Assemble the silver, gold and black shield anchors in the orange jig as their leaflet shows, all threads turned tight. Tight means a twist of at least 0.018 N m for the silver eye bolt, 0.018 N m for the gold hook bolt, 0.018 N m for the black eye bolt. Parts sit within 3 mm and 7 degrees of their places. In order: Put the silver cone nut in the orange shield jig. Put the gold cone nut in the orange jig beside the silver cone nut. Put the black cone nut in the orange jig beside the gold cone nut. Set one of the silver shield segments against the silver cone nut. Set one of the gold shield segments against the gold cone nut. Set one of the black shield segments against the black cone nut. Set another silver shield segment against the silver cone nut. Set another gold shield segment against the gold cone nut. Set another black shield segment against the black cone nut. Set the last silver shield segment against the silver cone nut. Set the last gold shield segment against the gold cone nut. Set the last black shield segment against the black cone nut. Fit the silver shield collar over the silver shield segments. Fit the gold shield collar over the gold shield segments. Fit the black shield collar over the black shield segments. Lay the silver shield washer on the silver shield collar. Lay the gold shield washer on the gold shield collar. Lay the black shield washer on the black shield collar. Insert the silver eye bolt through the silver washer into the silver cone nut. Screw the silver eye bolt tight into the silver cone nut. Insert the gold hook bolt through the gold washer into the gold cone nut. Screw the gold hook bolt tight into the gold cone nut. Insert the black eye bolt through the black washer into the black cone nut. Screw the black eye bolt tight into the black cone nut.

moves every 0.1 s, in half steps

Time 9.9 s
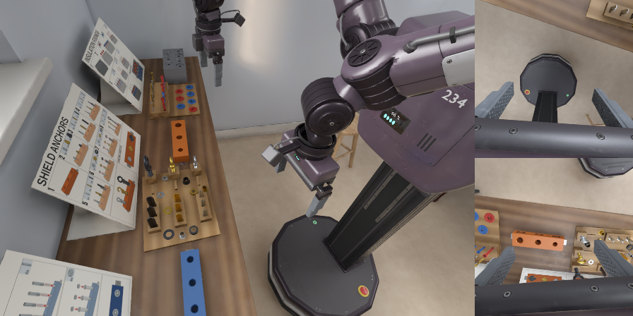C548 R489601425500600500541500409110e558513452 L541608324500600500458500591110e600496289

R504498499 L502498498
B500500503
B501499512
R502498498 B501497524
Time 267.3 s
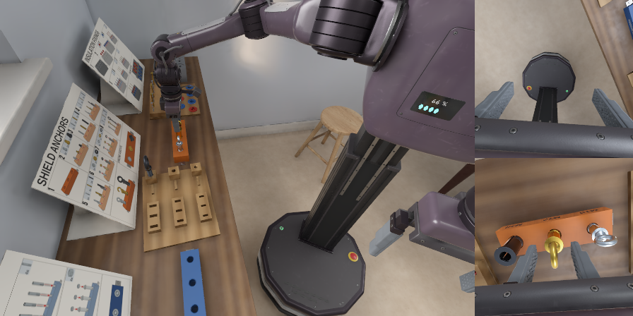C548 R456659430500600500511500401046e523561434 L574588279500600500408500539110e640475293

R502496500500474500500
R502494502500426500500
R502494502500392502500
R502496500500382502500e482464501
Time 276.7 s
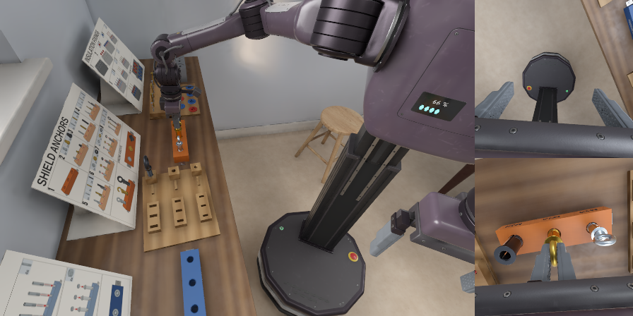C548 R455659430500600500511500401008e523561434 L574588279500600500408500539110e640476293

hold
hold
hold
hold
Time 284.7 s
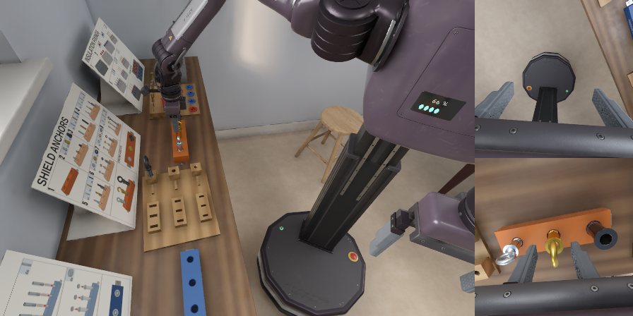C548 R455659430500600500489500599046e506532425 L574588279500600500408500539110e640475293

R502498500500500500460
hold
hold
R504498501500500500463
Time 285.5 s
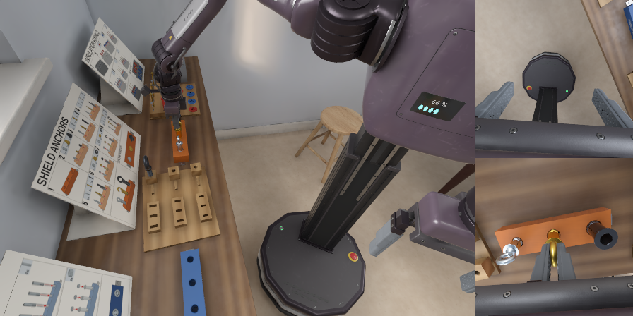C548 R455659430500600500489500599008e507533425 L574588279500600500408500539110e641476293

R502502500500516500500
R502510500500548500500
R502514500500568502500
R502516500498574502500
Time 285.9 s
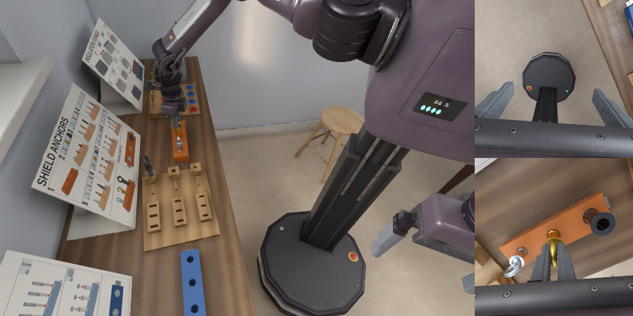C548 R455659430499600501526500596008e508535427 L574588278500600500408500539110e640476293

R502516500498576500500e512532514
R502514500498576498500e512534512
R502514500498576500500e517532511
R502512498500576500500e515534510
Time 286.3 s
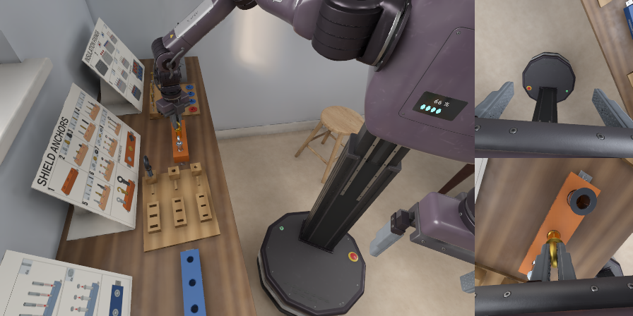C548 R455660430500600500574500567008e512540430 L574588279500600500408500539110e640475293

R502512498500576500500
R502512498498576500500
R502512498498576502500
R502512498500576500500
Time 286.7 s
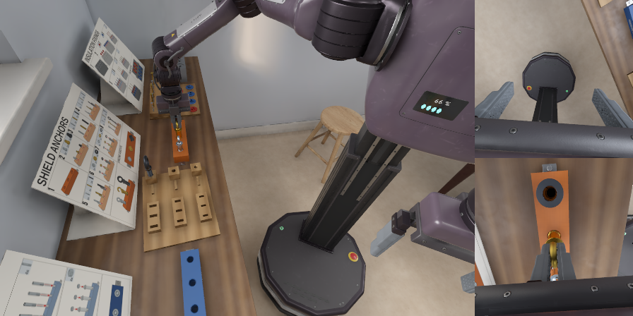C548 R455660430500600500599500516009e515546432 L574588279500600500408500539110e640475293

R500512498498576500500
R500512498498576500500e516536503
R500512498500576502500e517540505
R502512500500576502500e516536503
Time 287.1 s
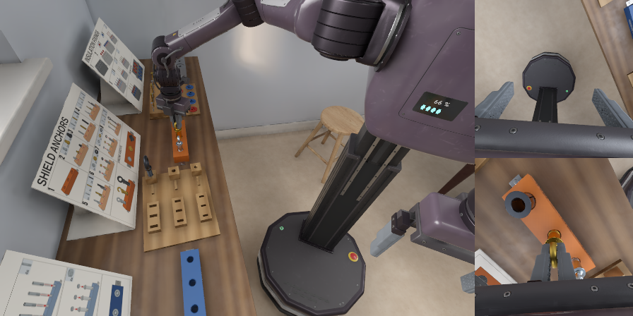C548 R455660430500600501592500460009e518552433 L574588279500600500408500539110e640476293

R502510500498576502500e512532502
R502510500498576500500e511534498
R500510500500576500500
R502510500500576500500
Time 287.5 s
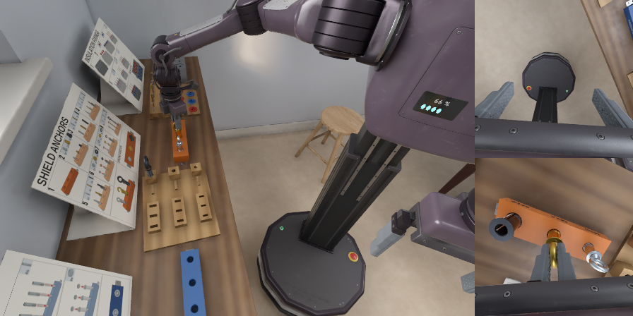C548 R455660429501600500556500417009e521558433 L574588279500600500408500539110e640475293

R502510502500578502500
R502510502500578502500
R502508502500560500500
R502502502500530500500
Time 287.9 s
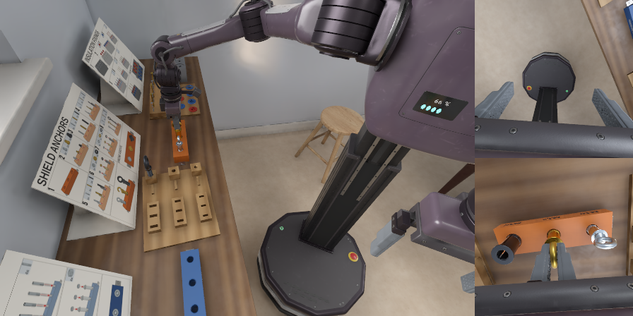C548 R455660429500600500513500401009e523562433 L574588279500600500408500539110e640475293

R502500502
hold
hold
R502498502500502502538
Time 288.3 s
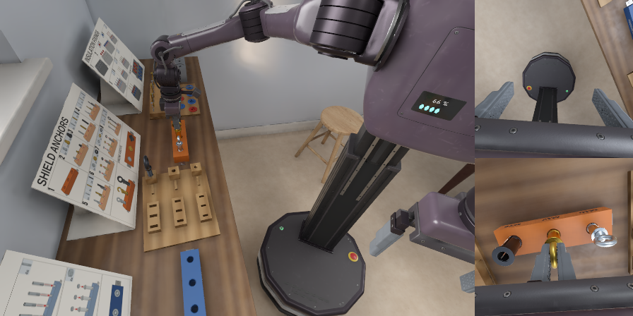C548 R455660430500600500511500401009e523563433 L574588279500600500408500539110e640475293

hold
hold
hold
hold
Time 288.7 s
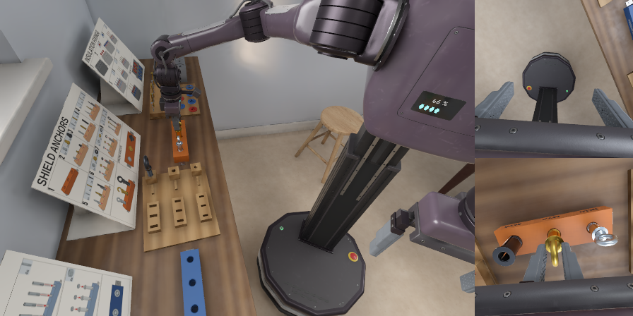C548 R455660430500600500510500401028e524563433 L574588279500600500408500539110e640475293

hold
hold
hold
R504498501500492500500
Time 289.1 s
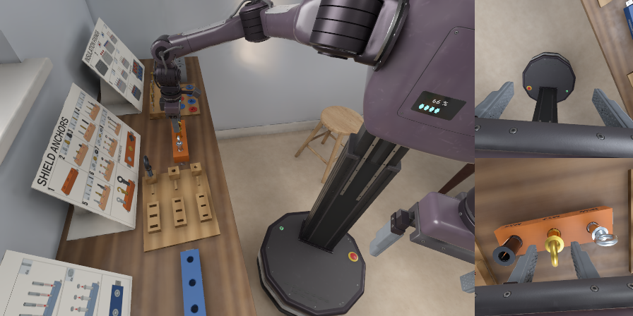C548 R455660430500600500511500401047e524563433 L574588279500600500408500539110e640475293

R502496500500450500500
R502494500500404500500
R502496500500386500500
R502498500500382500500
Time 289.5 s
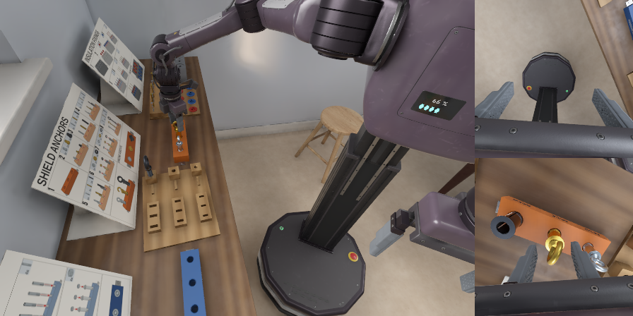C548 R455659430500600500573500431047e521556434 L574588279500600500408500539110e640475292

R502498500500382502500
R502498500500382502500
R504498501500382500500
R504498503500382500500e476466488
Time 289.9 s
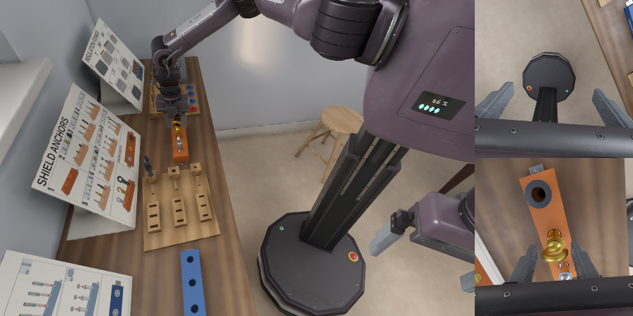C548 R455659430501600500599499514047e516546432 L574588279500600500408500539110e640475292

R502498500500382502500
R502498500500382502500
R502496500500382500500
R502498502500384500500e471470477
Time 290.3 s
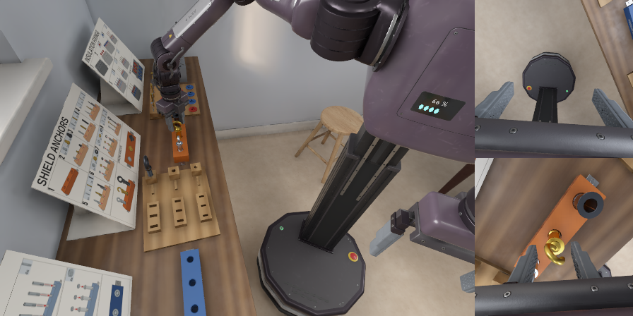C548 R455659430500600500560500580047e510537429 L574588279500600500408500539110e641475293

R502498502500384502500
R502498500500390502500
R504498501500432500500
R504498501500476500500
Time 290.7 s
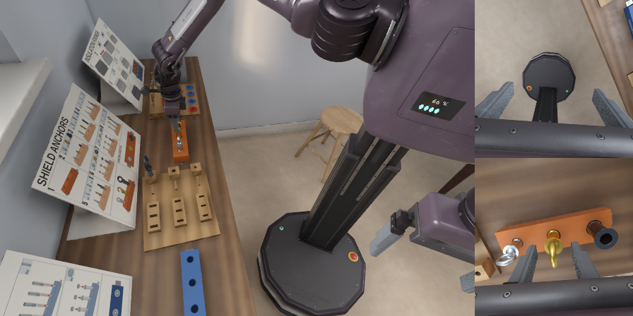C548 R455659430500600500491500600047e506532424 L574588279500600500408500539110e640475293

hold
hold
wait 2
R502498500500502500460
R502498500500502500460
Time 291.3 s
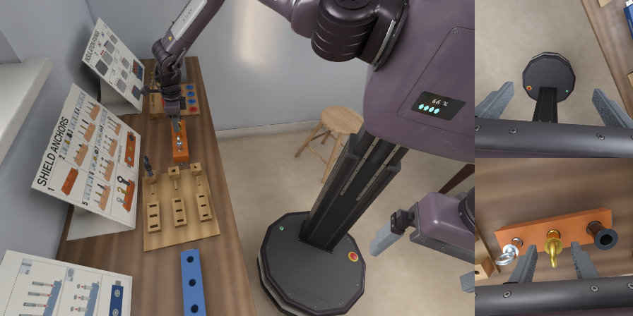C548 R455659430500600500489500599047e506532424 L574588279500600500408500539110e640475293

R502498500500500500460
hold
hold
R504498501500500502463
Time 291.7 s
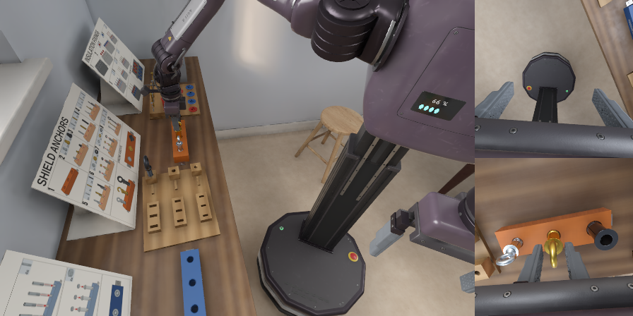C548 R455659430500600500489500599030e506532424 L574588279500600500408500539110e640475293

hold
hold
hold
hold
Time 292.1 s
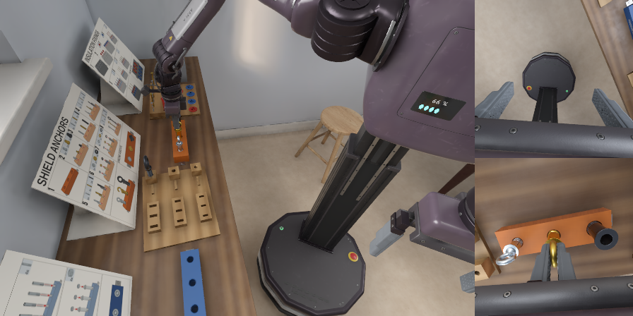C548 R455659430500600500489500599008e506532425 L574588279500600500408500539110e640475293

R502502500500516500500e500516502
R502508500500548500500
R504512501500570500500
R502512502500576500500
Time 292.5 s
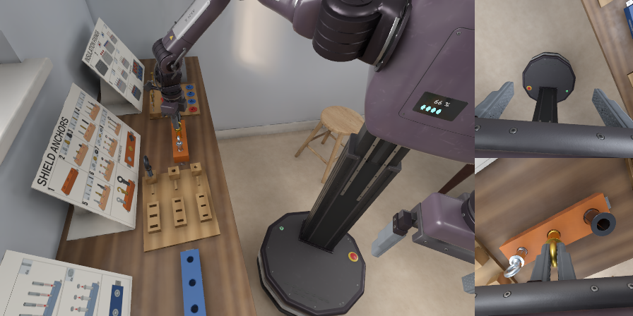C548 R455659430500600500526500596009e508534426 L574588279500600500408500539110e640475293

R502512500498576500500e514530514
R502512500500576500500e518534515
R502512500500578500500
R504512501498578500500
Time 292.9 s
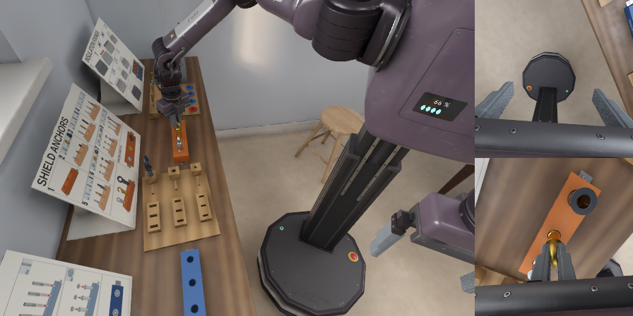C548 R455659430499600500574500567009e512539430 L574588279500600500408500539110e640476293

R502512500498576500500
R502512500498576498500
R504508501498560498500
R502504498500530500500
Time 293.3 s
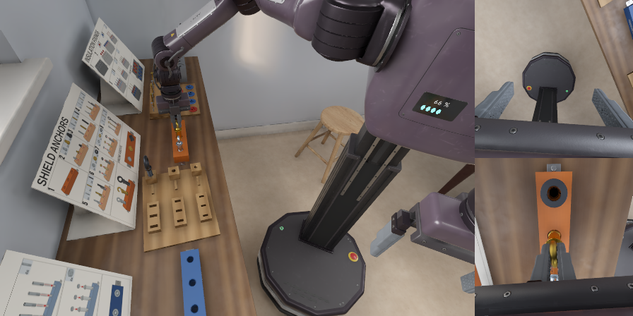C548 R455659430500600500596500527009e514544432 L574588279500600500408500539110e640476293

R502502498500510500500
hold
hold
R502506498498508500500
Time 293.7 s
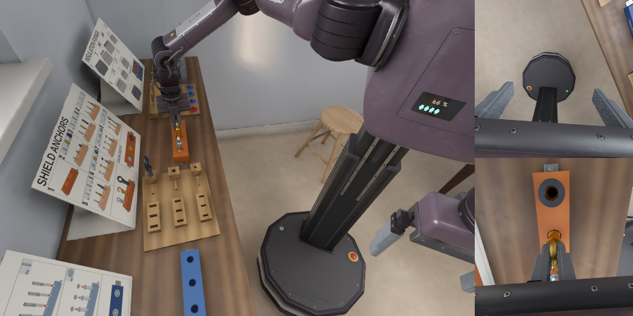C548 R455659430500600500597500524009e515544432 L574588279500600500408500539110e640476293

R502510498498514500500
R502506498500512500500
R502502500
R500502500498502500500
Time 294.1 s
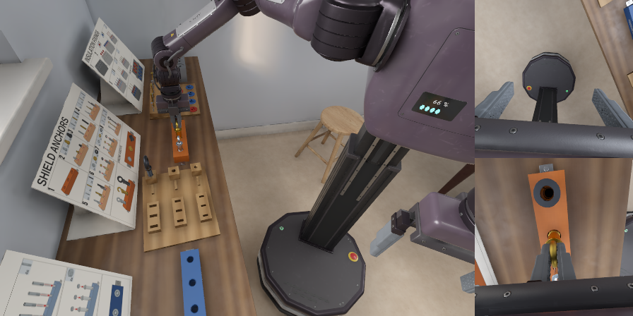C548 R455659430500600501598499518009e515545432 L574588279500600500408500539110e640476293

hold
R502502498
hold
R502502498498500502522
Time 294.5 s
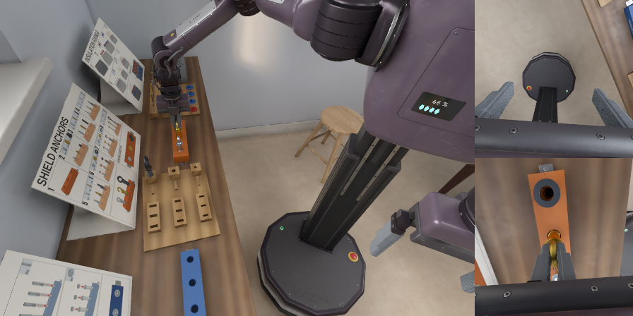C548 R455659430500600500598500518009e515544432 L574588279500600500408500539110e640476293

Re504508501
hold
hold
R502500500500500500500
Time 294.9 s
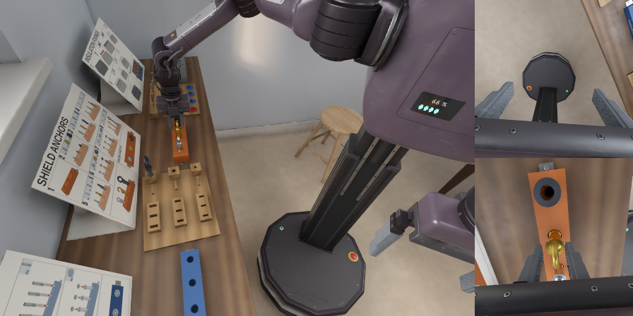C548 R455660430500600500598500518031e516545432 L574588279500600500408500539110e640476293

hold
hold
R504494503
R502488502
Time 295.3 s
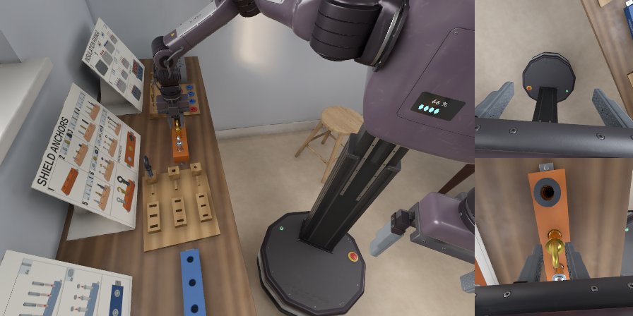C548 R455659430500600500598500518031e516545432 L574588279500600500408500539110e641475293

R502472500
R503456496
R499450484
R493450468500498500500
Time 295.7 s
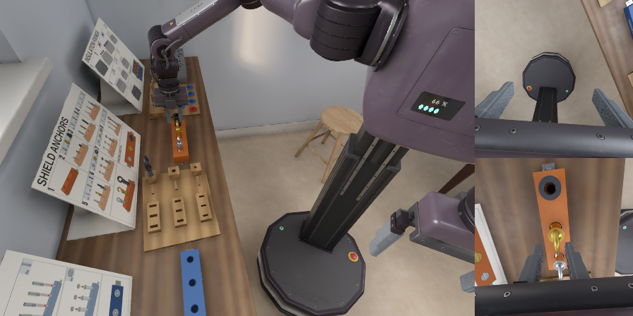C548 R454650427500600500598500518031e517541434 L574588279500600500408500539110e640475293

R483462443
R476478423500496500500e470506483
R470488410500496500500e460512473
R469490404500496500500e453510466
